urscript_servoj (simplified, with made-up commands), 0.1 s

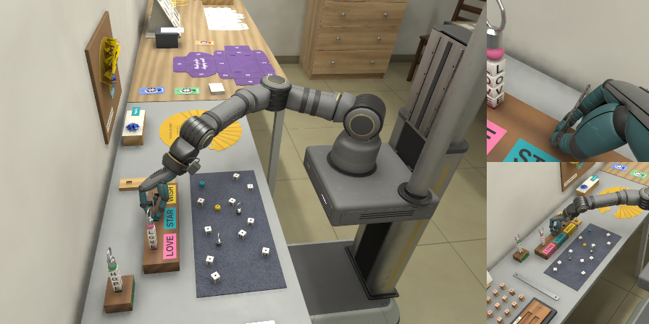R joints 32 85 91 81 76 -52 -115, 634 192 44, 0 41 -91, 100 -2 0, 0, tips 13 32 104, 14 46 104, 6 36 62. Torso joints 459. Camera 546 812 665, -15 -78 -60, -99 15 5
servoj([0.5549, 1.4827, 1.5796, 1.4101, 1.3339, -0.9022, -2.0154])
rq_move(255)
set_thumb([0.013, 0.032, 0.104])
set_index([0.014, 0.046, 0.104])
set_middle([0.006, 0.036, 0.062])
set_torso([0.459])

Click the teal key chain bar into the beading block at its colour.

servoj([0.5567, 1.4928, 1.5668, 1.4135, 1.3230, -0.8898, -2.0097])
set_thumb([0.014, 0.040, 0.101])
set_index([0.015, 0.038, 0.101])
set_middle([0.006, 0.036, 0.059])
